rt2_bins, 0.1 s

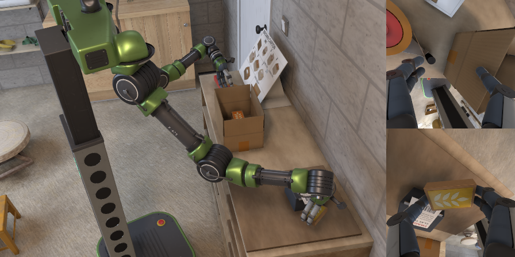R 513 -638 108, -5 14 -99, -94 -35 0, 79, tips 0 -48 145, 12 49 147, -12 49 147. L 641 180 150, 7 -48 -88, -8 -88 47, 99, tips 0 59 145, 12 -58 146, -12 -58 147. Base. Camera -179 -1281 1193, 30 73 -61, 90 -44 -8

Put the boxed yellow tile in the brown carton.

0 142 142 131 112 123 158 125 128 128 128 128 128 128 128 128 128 128 128 128 128 128 128 54 128 128 128 128 128 128 128 128 128 128 128 128
